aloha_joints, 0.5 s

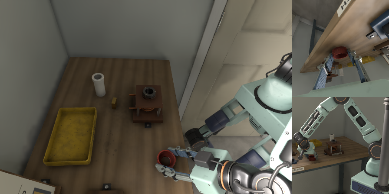R joints -19 34 15 110 -65 63 -44, 526 63 26, 35 -62 -70, 87 50 -1, 55. Torso joints 274. Camera 702 217 561, -29 -58 -76, -92 38 6
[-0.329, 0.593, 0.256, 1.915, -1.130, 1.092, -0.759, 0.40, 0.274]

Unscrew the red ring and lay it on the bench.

[-0.297, 0.536, 0.265, 1.947, -1.110, 1.037, -0.748, 0.35, 0.274]
